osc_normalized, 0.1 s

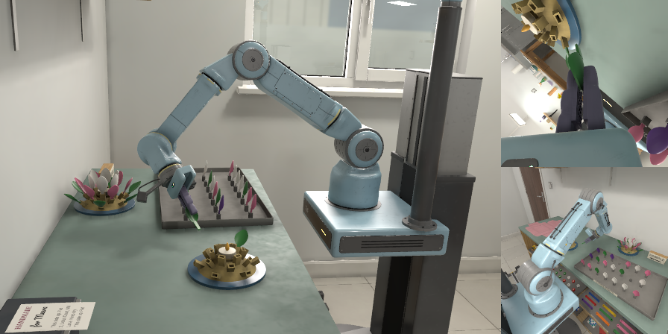R 545 197 80, -44 58 -68, 23 -66 -71, 3. Base. Camera 580 1326 508, -15 -95 -27, -99 14 4

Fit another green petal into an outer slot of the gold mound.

[-0.007, 0.059, -0.029, 0.000, 0.000, 0.000, 1.00, 0.000, 0.000, 0.000]
